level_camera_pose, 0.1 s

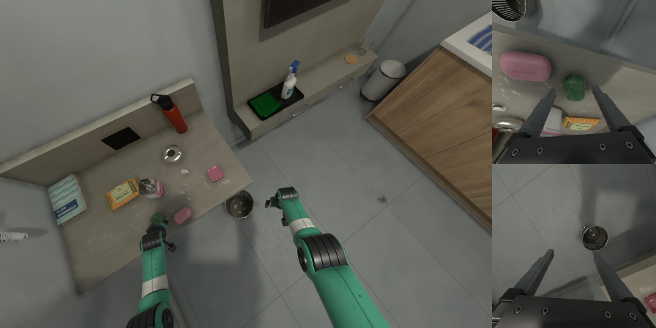R 142 848 115, 0 100 0, -100 0 2, 80. L -395 861 27, -35 91 24, -57 0 -82, 73. Base. Camera 1680, 0 93 36, 100 0 0
R536712279500600500400500502080 L401715257465591524443500418073 B500500500

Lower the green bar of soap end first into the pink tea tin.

L401715257466591524443500418073
